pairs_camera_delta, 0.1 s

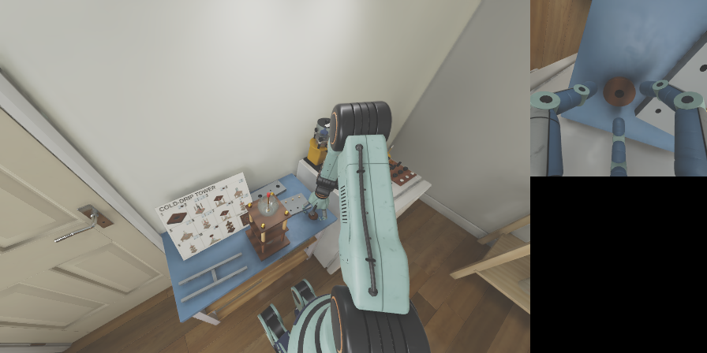R 249 181 888, 0 69 73, -45 -65 61, 61, tips 0 -39 146, 33 19 147, -33 19 147. Base. Camera 811, 0 -69 -73

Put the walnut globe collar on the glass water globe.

position x=+0 y=+12 z=+12 grip=+1 thumb thumb_x=+0 thumb_y=+0 thumb_z=+1 index index_x=+0 index_y=+0 index_z=+0 middle middle_x=+0 middle_y=+0 middle_z=+0 | base forward=+0 left=+0 turn_left=+0.0
